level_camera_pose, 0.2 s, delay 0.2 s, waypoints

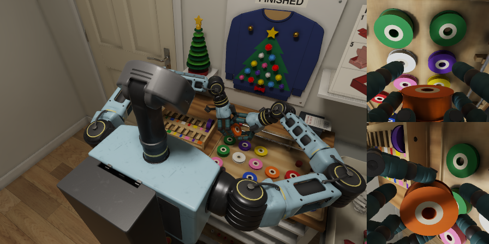R 208 676 703, -62 71 34, 62 71 -34, 62, tips 19 -39 131, 19 39 131, -19 39 131, -19 -39 131. L 186 684 714, 34 92 -19, 48 0 88, 47, tips 19 32 131, 19 -32 131, -19 -36 131, -19 35 132. Base. Camera 802, -3 66 75, 100 4 0
R552669426438571534562571466062t500500500i500500500m500500500r500500500 L546671428534592481548500588047t500500500i500500500m500500500r500500500 B500500500

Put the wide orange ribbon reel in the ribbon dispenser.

R558663422439571534562570465052t499503500i500497500m500497500r500503500 L546671428533592481548500588047m500509499r500491499
